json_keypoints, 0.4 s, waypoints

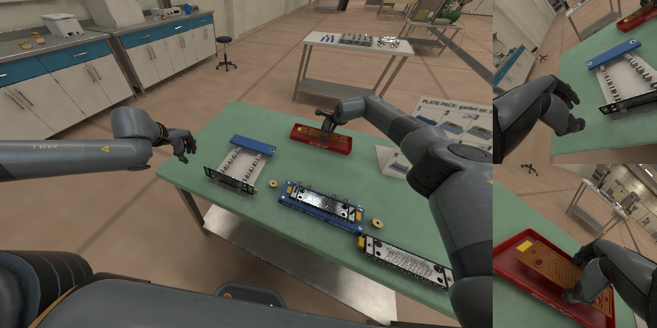R 800 -266 48, 3 5 -100, 96 -28 2, 52, tips 17 11 123, 26 79 125, 6 79 125, -15 79 121. L 494 269 131, 0 -7 -100, -100 5 0, 30, tips 17 -23 124, 26 -70 125, 6 -70 125, -15 -71 121. Base. Camera 128 11 542, 65 9 -75, 14 -99 0
{"right": {"points": [796.1, -271.5, 167.5, 765.6, -255.6, 47.0, 834.9, -275.4, 48.4], "thumb": [16.9, 10.6, 123.5], "index": [26.5, 79.2, 124.6], "middle": [5.6, 79.0, 124.6], "ring": [-15.4, 78.8, 120.8]}, "left": {"points": [494.2, 277.7, 251.1, 469.2, 270.5, 131.3, 519.2, 268.2, 131.5], "thumb": [17.0, -23.4, 123.6], "index": [25.6, -70.0, 124.5], "middle": [5.6, -70.1, 124.7], "ring": [-14.7, -70.7, 120.6]}, "base": [0.0, 0.0, 0.000]}

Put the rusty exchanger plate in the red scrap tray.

{"right": {"points": [797.3, -266.1, 144.2, 773.2, -257.0, 23.6, 827.9, -273.3, 24.9], "thumb": [18.7, 40.0, 118.4], "index": [25.6, 61.4, 121.6], "middle": [5.6, 68.4, 122.3], "ring": [-15.5, 74.7, 120.3]}, "left": {"points": [493.6, 278.0, 251.3, 468.7, 270.8, 131.5, 518.6, 268.5, 131.7], "thumb": [17.0, -23.1, 123.7], "index": [25.4, -70.4, 124.5], "middle": [5.6, -70.0, 124.8], "ring": [-15.1, -70.6, 120.7]}, "base": [0.0, 0.0, -0.001]}
